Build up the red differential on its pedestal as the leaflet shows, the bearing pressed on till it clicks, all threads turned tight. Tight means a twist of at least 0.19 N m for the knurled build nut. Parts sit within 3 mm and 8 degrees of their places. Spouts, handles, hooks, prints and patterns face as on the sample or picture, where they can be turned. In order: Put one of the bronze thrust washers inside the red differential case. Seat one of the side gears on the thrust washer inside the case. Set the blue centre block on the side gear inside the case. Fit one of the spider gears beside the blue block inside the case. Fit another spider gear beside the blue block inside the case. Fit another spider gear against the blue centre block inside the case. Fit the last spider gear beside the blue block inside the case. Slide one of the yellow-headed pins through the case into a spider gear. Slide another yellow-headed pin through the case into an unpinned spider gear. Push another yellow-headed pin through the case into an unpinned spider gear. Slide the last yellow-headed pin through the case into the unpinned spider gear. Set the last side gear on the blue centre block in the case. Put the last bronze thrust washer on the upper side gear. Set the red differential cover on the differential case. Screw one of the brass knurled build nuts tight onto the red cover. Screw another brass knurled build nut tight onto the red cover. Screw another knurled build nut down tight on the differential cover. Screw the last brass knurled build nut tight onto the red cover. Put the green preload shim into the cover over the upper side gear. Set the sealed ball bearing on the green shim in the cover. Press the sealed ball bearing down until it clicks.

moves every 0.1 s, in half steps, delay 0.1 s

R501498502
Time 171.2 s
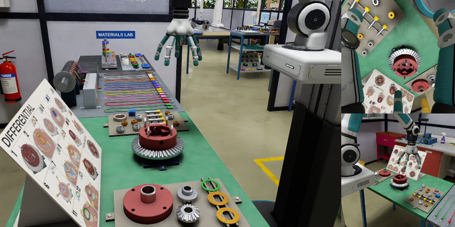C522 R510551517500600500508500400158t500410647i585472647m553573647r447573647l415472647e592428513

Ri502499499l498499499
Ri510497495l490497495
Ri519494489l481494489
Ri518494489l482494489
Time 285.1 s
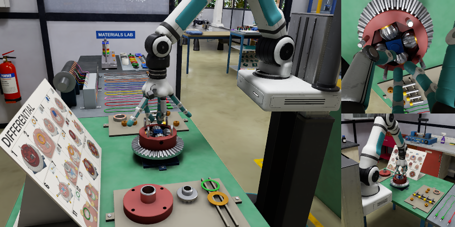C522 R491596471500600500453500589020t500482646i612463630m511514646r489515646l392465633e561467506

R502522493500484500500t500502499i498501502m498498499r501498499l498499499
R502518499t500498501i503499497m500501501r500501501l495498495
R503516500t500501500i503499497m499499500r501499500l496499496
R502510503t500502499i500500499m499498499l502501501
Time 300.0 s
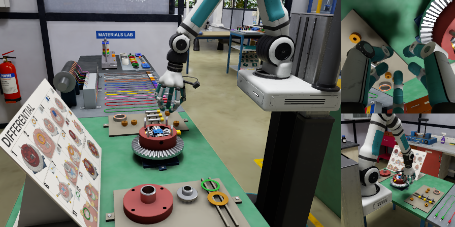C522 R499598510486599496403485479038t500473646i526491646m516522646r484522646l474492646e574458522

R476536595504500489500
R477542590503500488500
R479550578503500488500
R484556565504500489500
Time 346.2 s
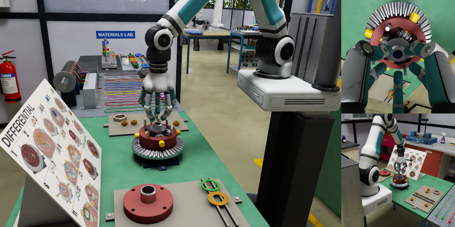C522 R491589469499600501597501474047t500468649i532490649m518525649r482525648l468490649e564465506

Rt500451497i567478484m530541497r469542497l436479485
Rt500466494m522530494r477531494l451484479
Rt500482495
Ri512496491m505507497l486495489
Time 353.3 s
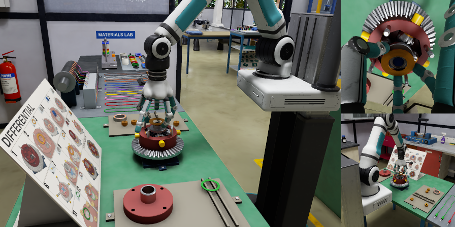C522 R491596469501600500597499475055t500464646i604466637m521528646r479528647l397466637e560468505

R503504500501500502500
R504512499503502500500
R504512499
R501508502500500500500
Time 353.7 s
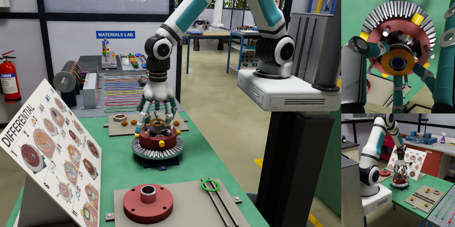C522 R491597469500600501597500475055t500464646i604466637m521528646r479528647l397466637e560468504

R501508502
R501510502t500502500i503499498m499499500r501498499
Rt500501500i501500499m500499500r500499500
Rt500499500i499500500m500501500r500501500
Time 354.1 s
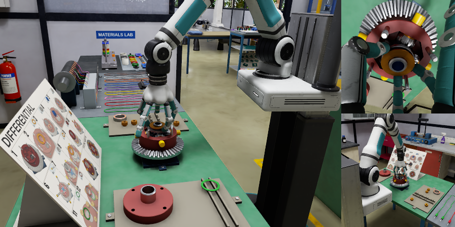C522 R491600469501600501597500475055t500464646i604466637m521528646r479528647l397466637e559469503

Ri499500501m500501500
Rt500499500i497501502m501501500r499501500
Rt500499500m501501500r499501500
Rt500499500i500500501r499501500l499500500
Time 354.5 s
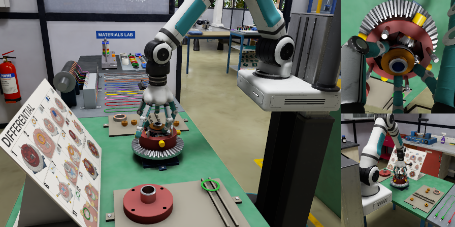C522 R491600469500600501597500475057t500463647i604466637m521529646r479529647l397466637e558469503

Ri506498496m501501500r499502500l495498496
Ri508498493m501501500l494498495
hold
Ri506498495l493498494
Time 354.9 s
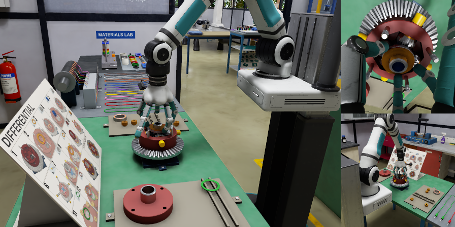C522 R491600469500600501597500475060t500462647i606465635m522531646r477531647l394465635e558469503

hold
hold
R502476503i501500499
R502454503
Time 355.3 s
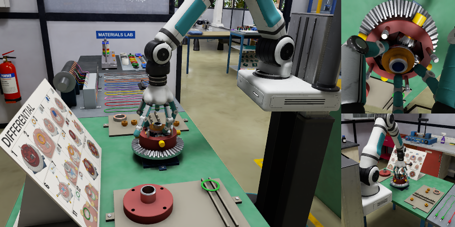C522 R491600469500600501597500475061t500462647i612463630m522531647r477531647l388464630e558469503

R501446502
R501454502
R501472502
hold
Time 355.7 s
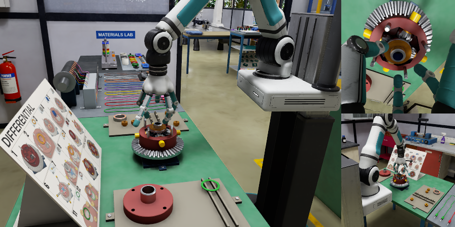C522 R491591469500600501597500475061t500462647i613463629m522531647r477531647l387463629e563466505

hold
Rt500499500
Rt500492502i496501503m505506502r496506501l504501503
Rt500477505i488504510m514520505r486519504l512504510
Rt500462503i479507514m524533502r476533502l521507514
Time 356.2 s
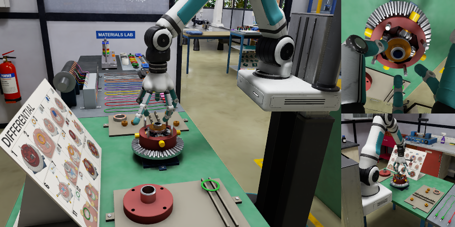C522 R491589469500600501597500475069t500457648i611464631m525534648r475534648l390464632e563466506

Rt500457497i477507514m525535498r475535498l521507512
Rt500471495m518524495r482524495
Ri491503504m509512496r491512496
Rt500496499
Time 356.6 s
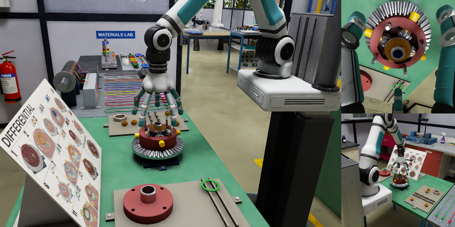C522 R491590469500600501597500475158t500412647i588471645m551570648r449570648l414472647e563466506

hold
hold
R501486484t500505500i498501500m499499500r501499500l502500500
R501476464t500508500i494502500m497496500r503496500l505502500
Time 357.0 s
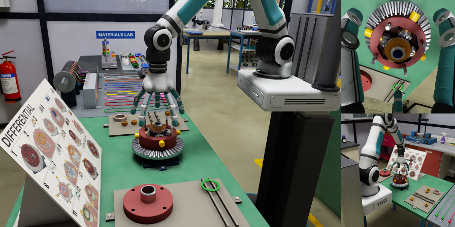C522 R491589468501600501597500475158t500410647i585472646m553572647r447572647l414472647e563466506

R499486438500498500500t500510500i492503500m495493500r505494500l508503500
R497504420t500510500i490503500m494492500r506492500l509503500
R497516412t500508500i490503500m494492500r506492500l510503500
R497520412t500506500i490503500m494492500r506491500l510503500
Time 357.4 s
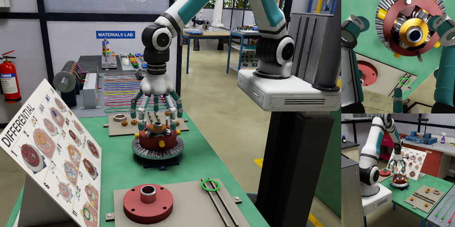C522 R490588454501600501597500475141t500423647i575476647m547564647r453564647l424476647e562468500

R497520412498498501500t500504500i490503500m494491500r506492500l510503500
R498520411t500504500i489504500m494491500r506492500l510503500
R498520411t500506500i489504500m494491500r506492500l510503500
R497520412t500507499i489504500m493491499r506491499l510503499
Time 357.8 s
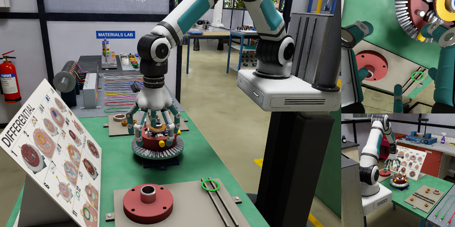C522 R489593435500600501597500476121t500429647i562480647m539554647r460554647l436479647e558476490

R497520412t500508500i489503500m493491500r506491500l510503500
R497522412497498500500t500508500i489503500m493491500r506491500l511504500
R498526414t500508500i489504500m493491500r507491500l511504500
R498532417t500508500i489504500m493491500r507491500l511504500
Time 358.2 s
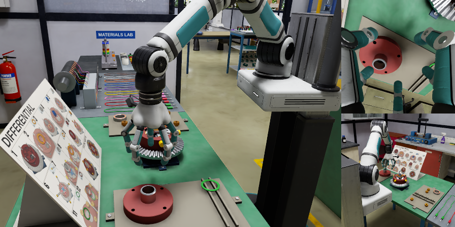C522 R488597418501600501597500477100t500438647i551483647m532544647r467545647l447483647e554487479

R500540423t500509500i489504500m493490500r507491500l511503500
R499548436498498501500t500510500i488504500m493490500r507490500l511503500
R499548458t500510500i495501500m496495500r507491500l510503500
R501540482t500511500i495501500m497496500r503496500l505502500
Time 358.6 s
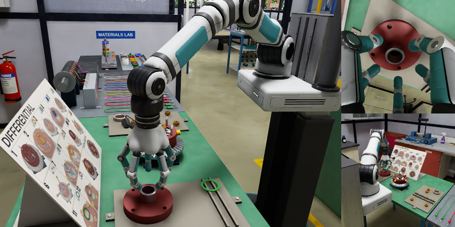C522 R488608400501600501598499478071t500450647i536488647m523532647r476533647l461487647e551501469

R502520496t500511500m498497500r503496500l504502500
R501506502t500502500i499501500m499499500r501498500l502501500
R501498502498500501500t500502499i495502499m496495499r504495499l506502499
Rt500502500i499500500m499499500r500499500l501500500
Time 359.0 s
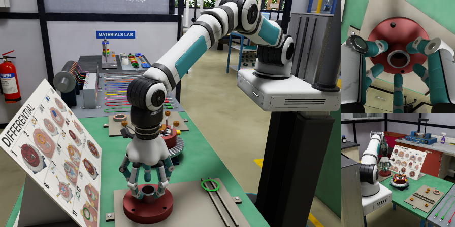C522 R487612398500600500598500478059t500459647i534489647m521529647r479529647l466489647e550506467

R502498503t500501500i499500500r500499500l501500500
R504510505t500506499i494502498m496494498r504495498l506502498
R502520506t500502500i501500500m501501500r499501500l499499500
R501526504t500501500i501500500m501500500r500501500l499500500
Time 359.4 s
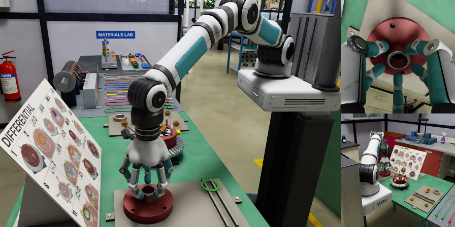C522 R488614398500600500598500478050t500463646i530490646m518525646r482525646l470490646e550506467

R501522502498500501500t500501500i504499501m502503501r498503501l496499501
R502512503
R502502503
Rt500501500m501501500
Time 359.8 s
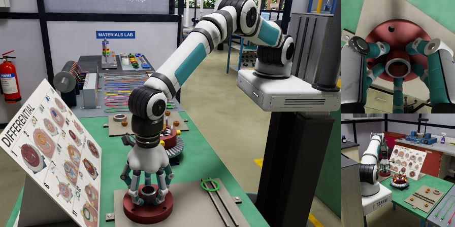C522 R488618399500600500598500478053t500465646i533489646m520527646r480527647l467490646e549508466

Ri499500500m499499500r501499500l501500500
Rt500504500i496501500m497496500r503496500l505501500
hold
Rt500504500i496501500m497496500r503496500l505501500
Rt500504500i496502500m497496500r503496500l505502500
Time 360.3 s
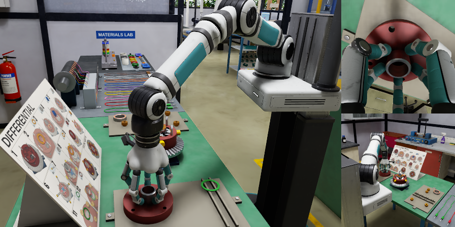C522 R487618399500600500598500478045t500468646i530490646m518525647r482524647l471490647e549508466

Rt500504500i496502500m497496500r503496500l505502500
Rt500504500i496502500m497496500r501498500l505502500
Rt500504501i495501500m500500499r500500499l500501500
Rt500500501i499500500m499498499r501498499l502501499
Rt500510495i484505492m489485491r512484491l518506491
